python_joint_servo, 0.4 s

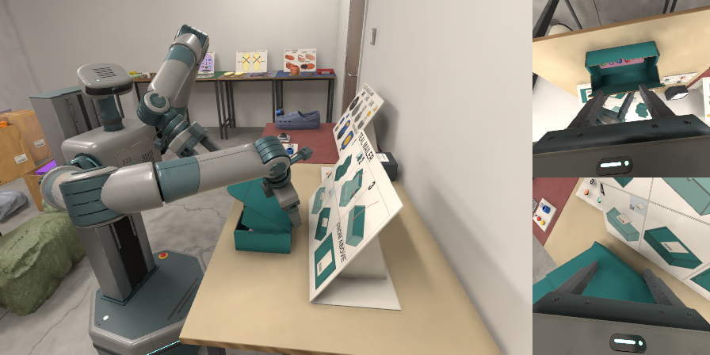R joints 111 29 -104 74 -46 69 1, 707 -73 907, 0 56 -83, 61 -66 -44, 110. L joints 148 -6 -111 104 -80 74 114, 544 -104 1006, 69 14 -71, -20 98 0, 84. Torso joints 456. Base. Camera 893 -749 1367, -31 83 -46, 94 33 -4
right.servo_j([1.938, 0.512, -1.812, 1.296, -0.803, 1.212, 0.022])
right.gripper.move(0.110)
left.servo_j([2.581, -0.099, -1.929, 1.824, -1.391, 1.288, 1.982])
left.gripper.move(0.084)
torso.move(0.456)
base.move(0.000, 0.000, 0.000)

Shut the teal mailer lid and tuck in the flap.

right.servo_j([1.937, 0.508, -1.814, 1.292, -0.808, 1.216, 0.017])
left.servo_j([2.539, -0.135, -1.962, 1.890, -1.452, 1.247, 2.100])
